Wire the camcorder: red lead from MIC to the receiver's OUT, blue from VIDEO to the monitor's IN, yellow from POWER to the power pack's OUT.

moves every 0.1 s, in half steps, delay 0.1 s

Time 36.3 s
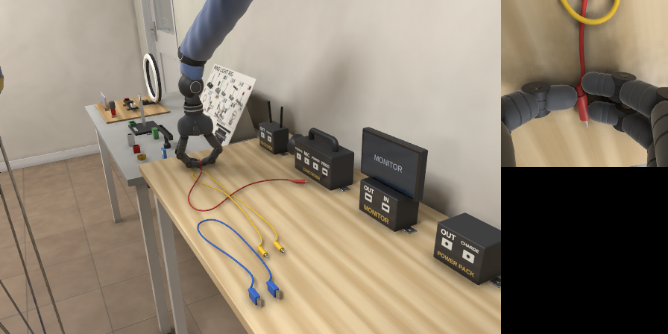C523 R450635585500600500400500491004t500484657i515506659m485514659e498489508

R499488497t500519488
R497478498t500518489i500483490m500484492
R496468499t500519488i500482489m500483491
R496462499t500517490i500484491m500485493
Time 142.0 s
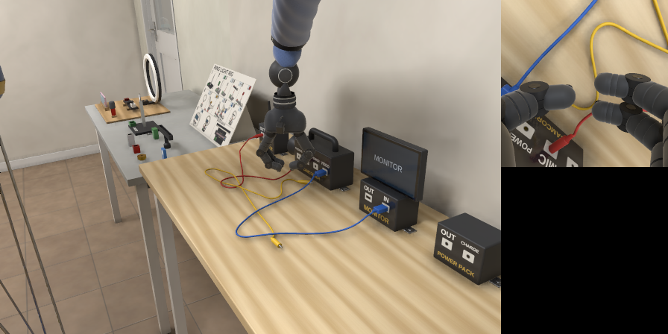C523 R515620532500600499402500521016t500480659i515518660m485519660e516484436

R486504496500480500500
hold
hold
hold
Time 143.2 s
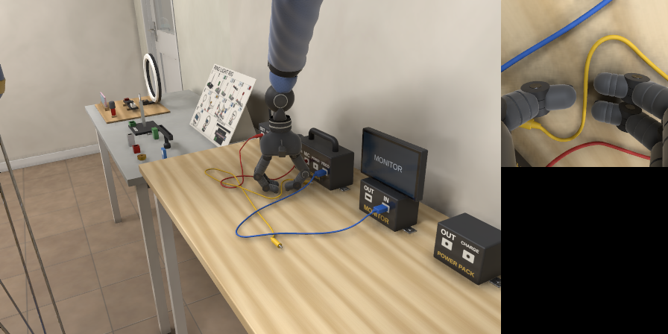C523 R513635532500600500400500508011t500483658i515516660m485516660e515490440

Rt500504500i500495500m500495500
Rt500503500i500495500m500495500
Rt500503500i500495500m500495500
Rt500503500i500495500m500495500
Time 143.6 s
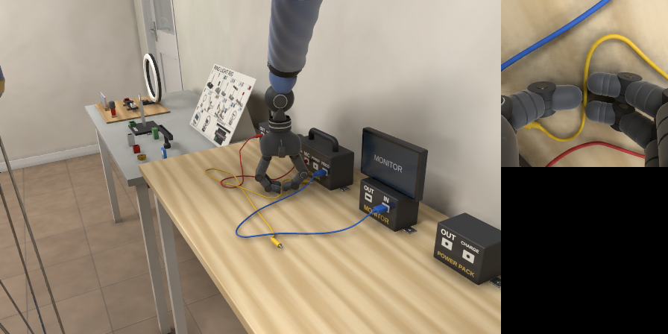C523 R513635532500600500400500508001t500487658i515510660m485510660e515490440

Rt500504500i500495500m500496500
Rt500504500i500495500m500496500
Rt500504500i500495500m500495500
Rt500504500
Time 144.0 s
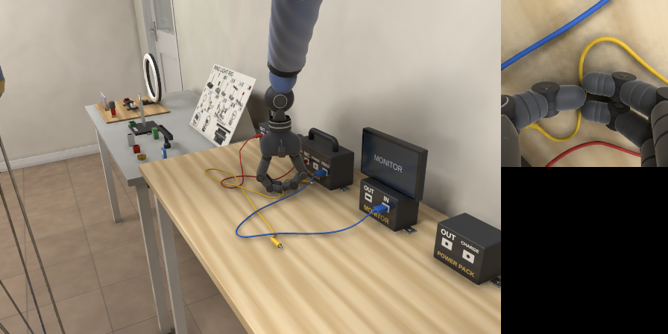C523 R513635532500600500400500508000t500490659i515506661m485506660e515490440

Rt500502499i500498499m500499499
Rt500506496i500495497m500496497
Rt500509494i500492495m500493496
Rt500510494m500492496
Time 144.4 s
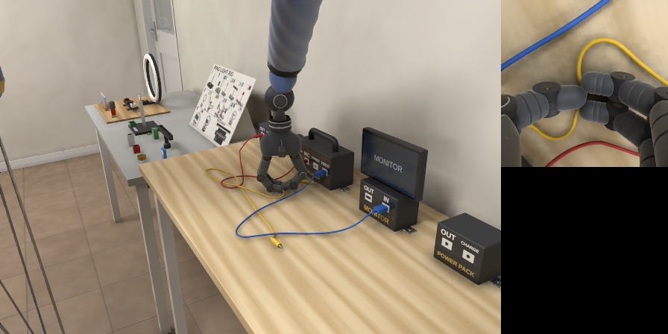C523 R513635532500600500400500508000t500490659i515506660m485505660e515490440

hold
hold
hold
R497498498
R492488497
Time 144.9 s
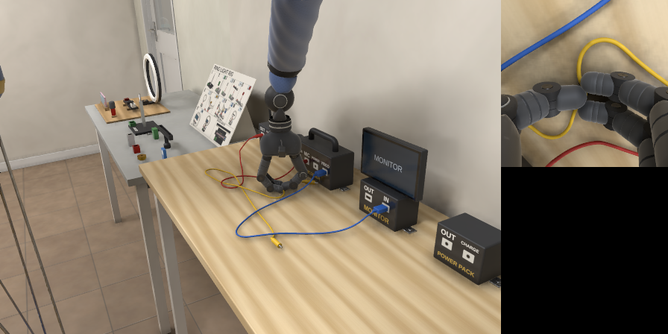C523 R513635532500600500400500508000t500490659i515506660m485505660e515490440

R486478496
R466480490500498500500
R446488484500494500500i500491495
R434494480500492500500
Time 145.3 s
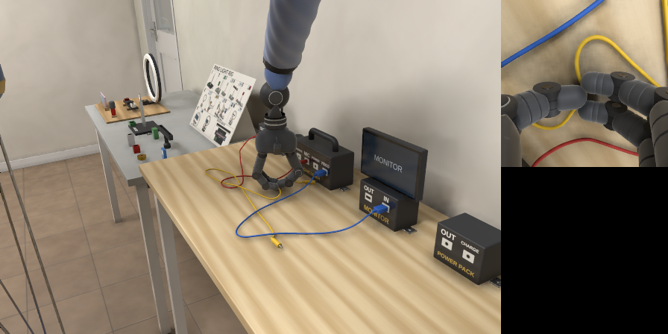C523 R507632530500600500400500506000t500491659i515506661m485505660e515489438

R432496479500492500500
R433498478500492500500
R433498478500492500500e500500493
R444496483500494500500
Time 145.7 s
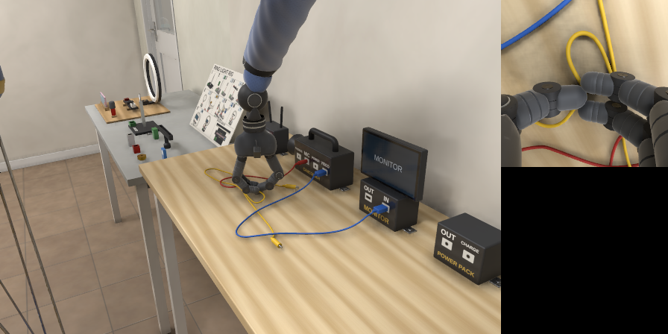C523 R493632525501600500400501500000t500490659i515506661m485505660e515489435

R457496489499496502500t500509494i500492495m500494496
R476500493t500504496i500498497m500499498
Rt500493499i500509499m500510500
Rt500486500i500516500m500517500
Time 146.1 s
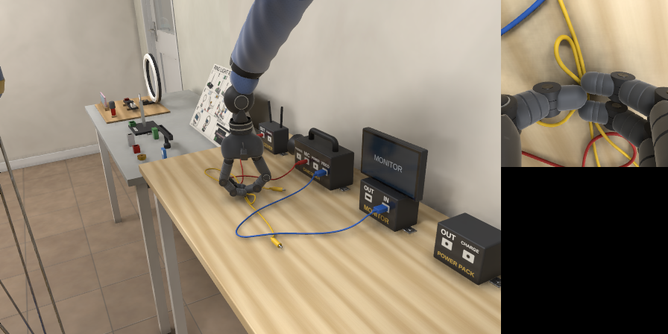C523 R487632524500600500400500499000t500490658i515507659m485506659e515489435

R498494499t500485501i500517501m500516501
R498472499500502500500t500491501i500510501
R501452503500508500500t500497500
R507460507500528500500
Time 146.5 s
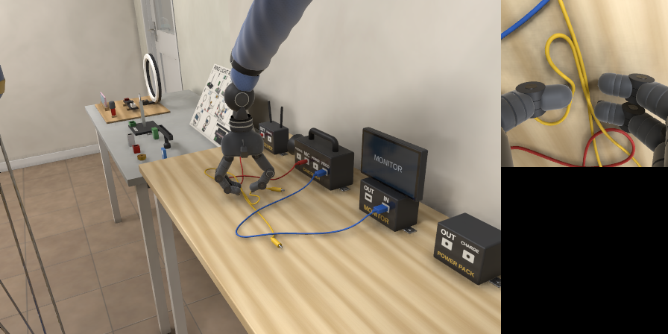C523 R488627524500600500400500501023t500476659i515522660m485522660e515487434

R514480512500548500500
R517492514500558500500e500500507
R517496514500560500500
R517498514498558499500
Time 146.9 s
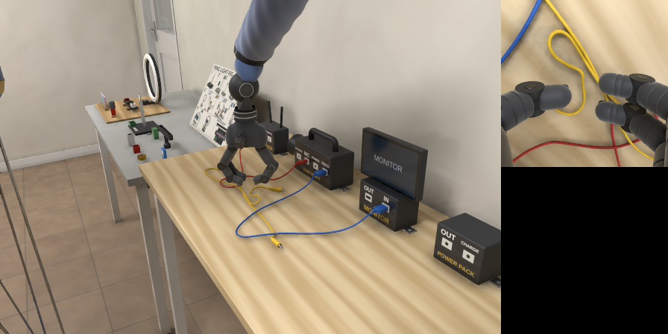C523 R491625527499600500408499540024t500476659i515522660m485522660e516487434

R518498512498558499500
R517498514501558498500
R517498514501558498500
R517498511500558500500
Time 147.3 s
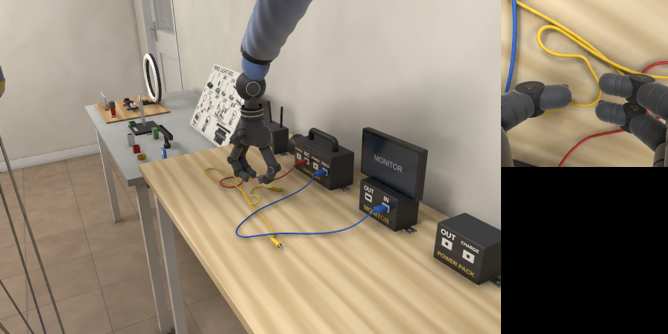C523 R496625530500600500434500576024t500476659i515522660m485522660e515489435

R517498514500558500500e500504512
R517498514498560499500
R516498513499556497500
R513498509501546498500
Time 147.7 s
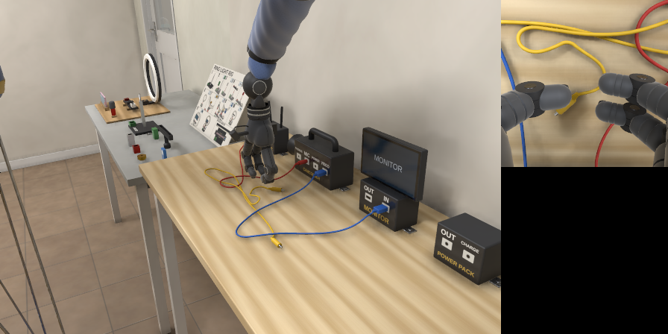C523 R500625533500600500472500596024t500476659i515522660m485522660e515490437

R510496507501534498500
R503496502500518500500
hold
hold
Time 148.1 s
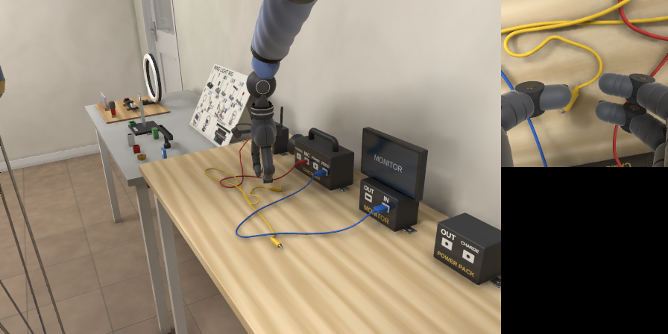C523 R502625534500600500488500599024t500476659i515522660m485522660e515491437

R503500495501518498500
R511502491501536498500
R516502487500546500500
R516502487500548500500e500498493
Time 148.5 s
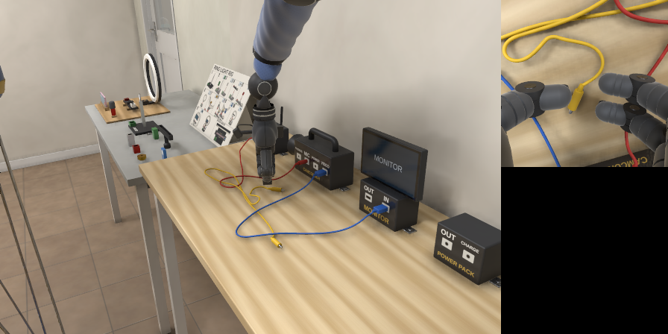C523 R504626532500600500510500599024t500476659i515522660m485522660e515492435

R512502489498540499500e500500493
R509500494501528498500e499504494
R502498497501514498500
hold
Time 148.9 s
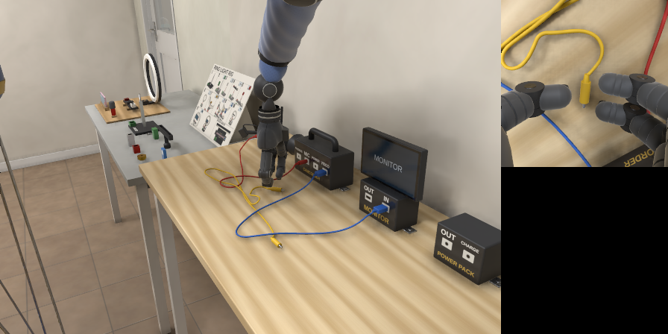C523 R507627531500600500532500595024t500476659i515522660m485522660e515492434

R496496499500500500500
hold
R497500501
R498518499501500506500
R498532499502502508500
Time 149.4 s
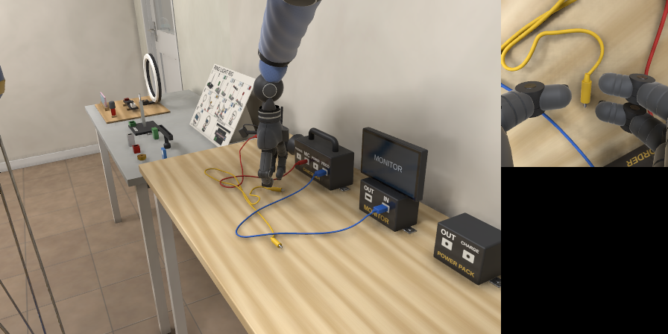C523 R506628531500600500532500595024t500476659i515522660m485522660e515492434

R498530499501502506500
R497516501
R498506499
hold
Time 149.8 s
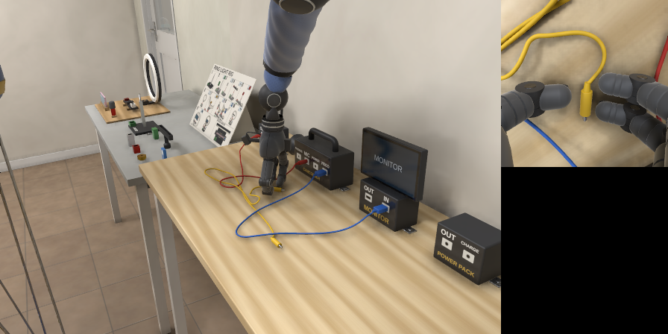C523 R506634531496600501533501594024t500476659i515522660m485522660e514495435

hold
Rt500506500i500496500m500496500
Rt500507500i500495500m500495500
Ri500495500m500495500
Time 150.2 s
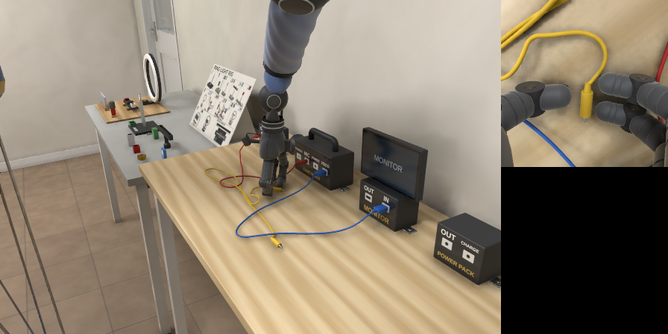C523 R506634531496600501533500594019t500479659i515521660m485521660e514495435

Rt500504500i500495500m500495500
Ri500495500m500495500
Rt500503500i500495500m500495500
Rt500503500i500495500m500495500
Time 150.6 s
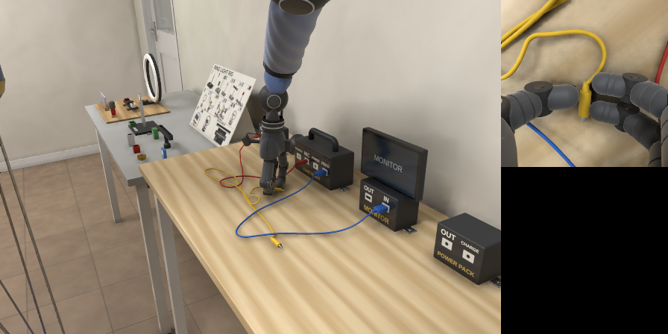C523 R506634531496600501533500594008t500484659i515515660m485514660e514495435

Rt500499500i500494500m500495500
Ri500494499m500500499
Ri500494499m500501499
Ri500494499
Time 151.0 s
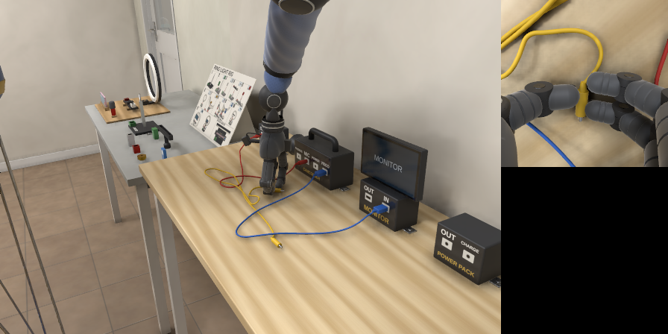C523 R506634531496600501533500594006t500483659i515510661m485512660e514495435

Ri500494499
Rt500502499i500499499
Rt500504498i500498498m500497499
R497496498t500505498i500497498
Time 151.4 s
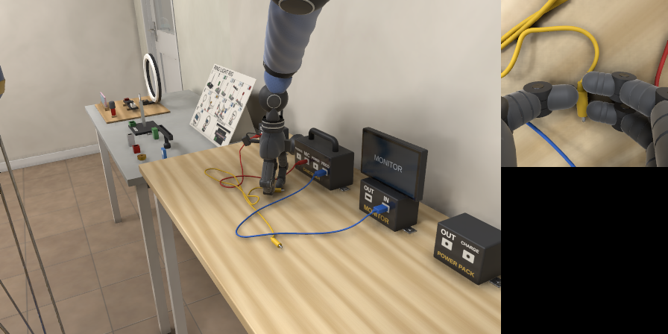C523 R506634531496600501533500594005t500483659i515508661m485513660e514495435

R497490498i500497498
R497480501
R499470502t500504498i500496497m500497498
R497464501t500505498i500495497m500496498
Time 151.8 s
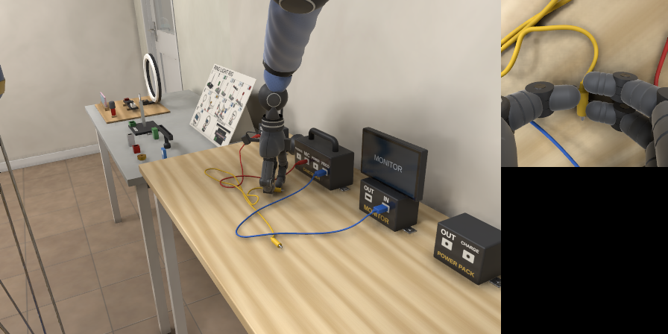C523 R506631530496600501533500594003t500484658i515508661m485512660e514493434

R497458501
R497456501t500505497i500494497m500496498
R497458501t500506497m500495498
R497466498
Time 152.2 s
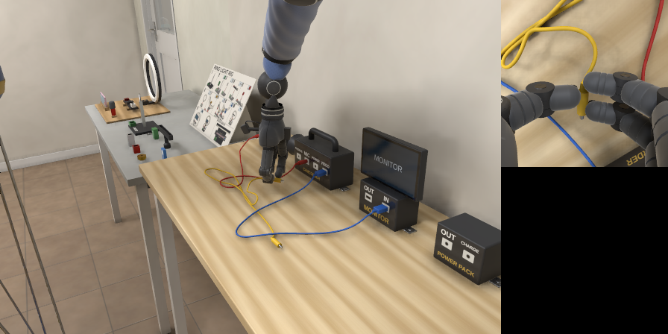C523 R506623531496600501533500594003t500485659i515508661m485512660e515490431

R498478499i500493496
Rt500507496
R497496501
hold
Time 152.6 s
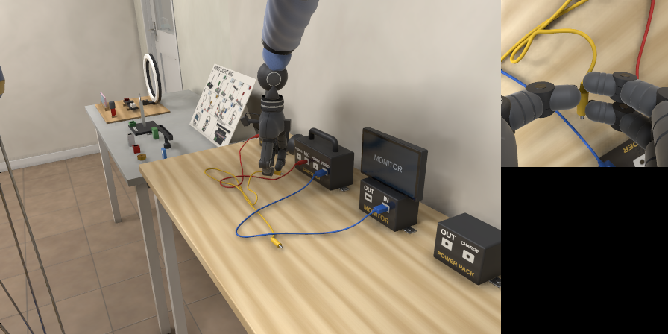C523 R507620530496600501533500594003t500485659i515508661m485512660e515489431

R498496499500496500500
R509496501499478497500e502492511
R519494503499456494500
R524492507498444492500
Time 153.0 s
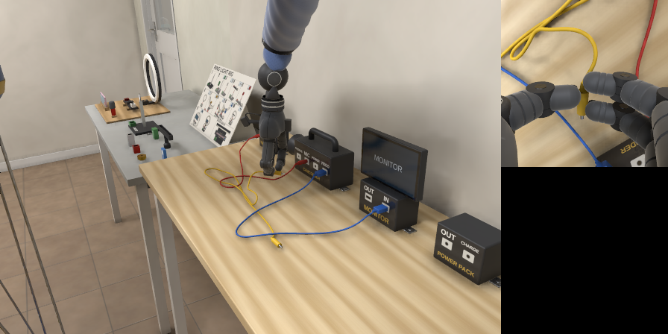C523 R508620531497600500522500598003t500485659i515508661m485512660e515488433

R526494505499440490500
R530494505500438488500
R533496505500440488500
R544504513501454491500
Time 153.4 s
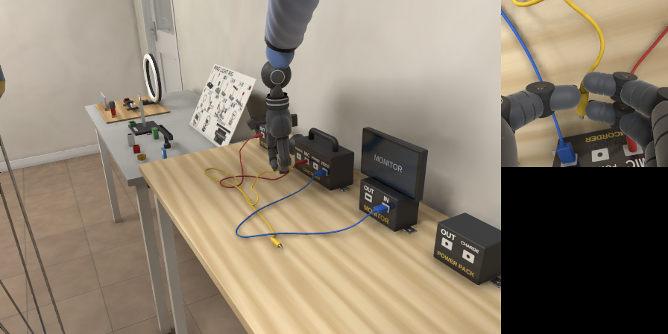C523 R515619532504600500477501597003t500485659i515508661m485512660e516487434

R557512523501470496500e501498520
R552514522501484498500
R537510520
R518504509
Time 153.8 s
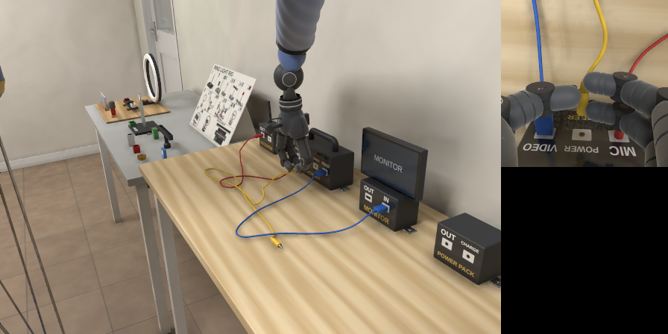C523 R526622537506600502458501591003t500485659i515508661m485512660e516487438

hold
hold
R497496498
R500498500
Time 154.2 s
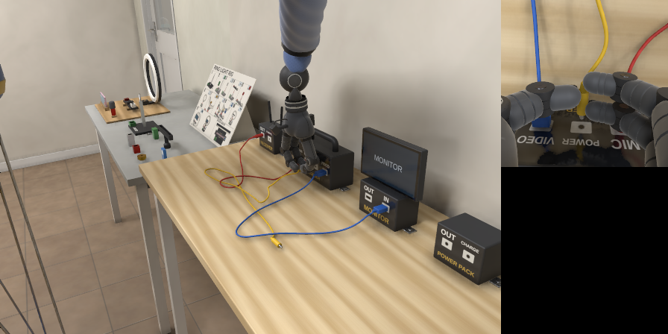C523 R528622537507600502458501591003t500485659i515508661m485512660e516487438

R507496504501500498500
R513494506
R513494506501500498500
R508494506
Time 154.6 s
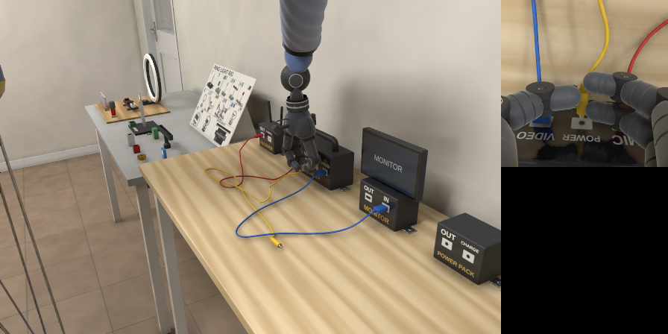C523 R530622538507600503458501591003t500485659i515508661m485512660e516487439

hold
R502496501
hold
R500496500
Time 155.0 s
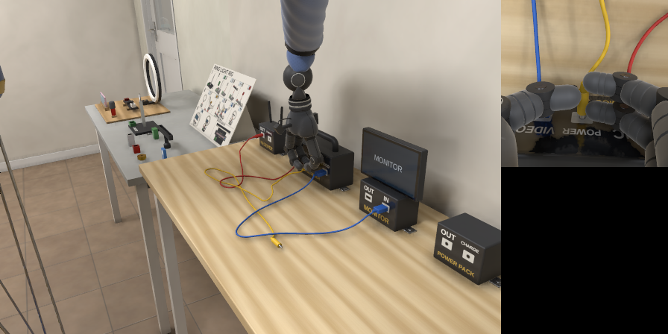C523 R531622539508600503458501591003t500485659i515508661m485512660e516487439

Rt500509495i500491495m500492496
R505496503t500516490i500486491m500487492
R511496505t500521486i500482488m500483490
R516496508i500481488m500482490
R516496508t500521485i500480487m500482489
R513496506t500522485m500481489
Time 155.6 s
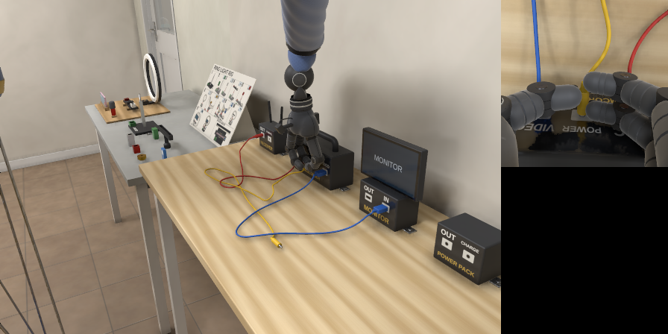C523 R532622539508600503458501591002t500486659i515508662m485512661e516488440

R502496501t500523484i500479486m500480488
R498496499
R497496498
Rt500524482i500478485m500479487
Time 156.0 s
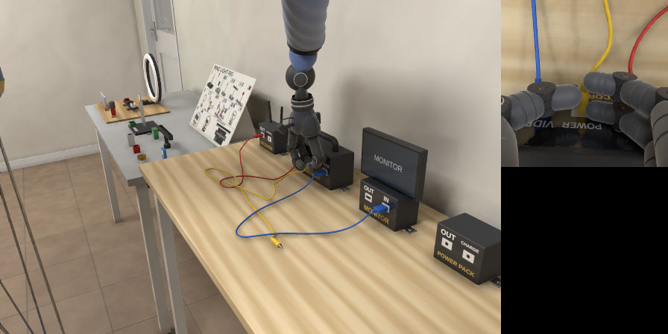C523 R533622540508600503458501591002t500486659i515508662m485512661e516488440

Rt500523483
Rt500518487i500485489m500485490
Rt500506495i500498495m500496496
R498498499t500497499i500508498m500504499
Rt500495499i500509498m500505499
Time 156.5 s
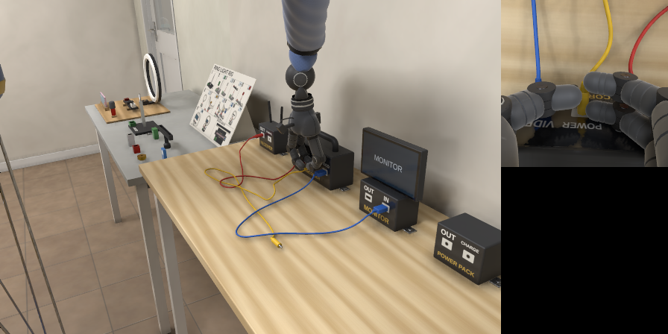C523 R533622539508600503458501591003t500486659i515510660m485513660e516488440

Ri500509500m500505500
Ri500504500m500505500
R496492499t500499500
R489472498
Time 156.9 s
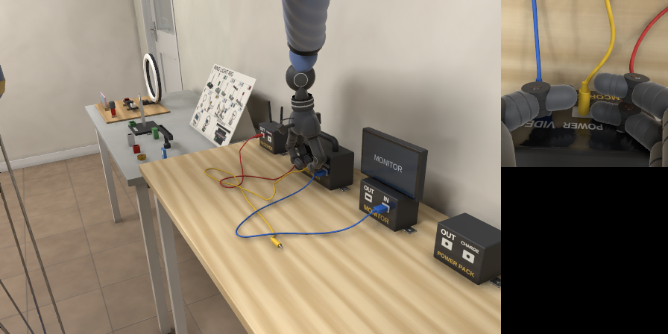C523 R533622539508600503458501591014t500481658i515518660m485518660e516488440

R478450490t500496500i500504500m500504500
R453448469505506496500t500495500i500505500
R435460450512512493500
R442478435523522484500e491480386
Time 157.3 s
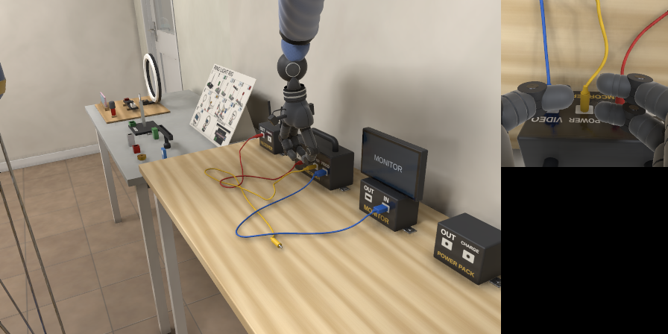C523 R524613534511599507462498592023t500477658i515522660m485522660e516484428

R458492429533532476500
R467500426535540473500
R472502426532544473500
R473502425529548478500
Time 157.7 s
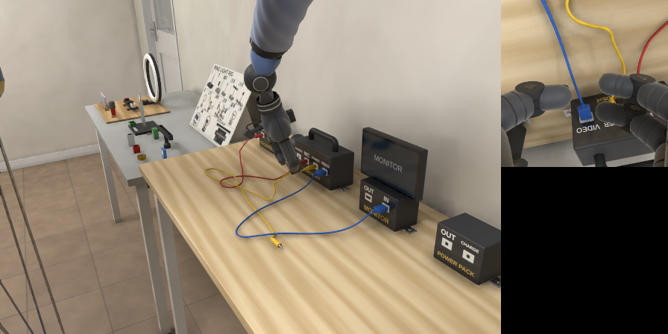C523 R518612519534591522486481597024t500476658i515522660m485522660e512481405

R470502418525552483500
R470502411522554493500
R469502405517556504500
R471502406511556517500
